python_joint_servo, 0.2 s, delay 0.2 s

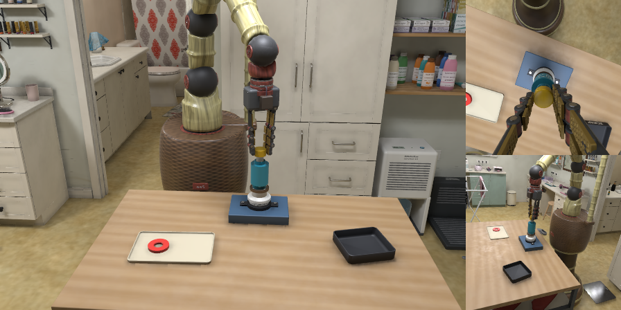R joints -24 7 19 101 0 53 5, 505 215 1086, 0 -1 -100, -33 94 -1, 34. Torso joints 247. Base. Camera 1662 164 1545, -92 -2 -39, -2 100 -1
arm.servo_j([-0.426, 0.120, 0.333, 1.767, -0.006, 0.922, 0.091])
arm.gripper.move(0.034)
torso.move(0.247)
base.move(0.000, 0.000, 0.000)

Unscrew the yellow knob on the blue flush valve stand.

arm.servo_j([-0.421, 0.119, 0.338, 1.760, 0.005, 0.926, -0.813])
arm.gripper.move(0.024)
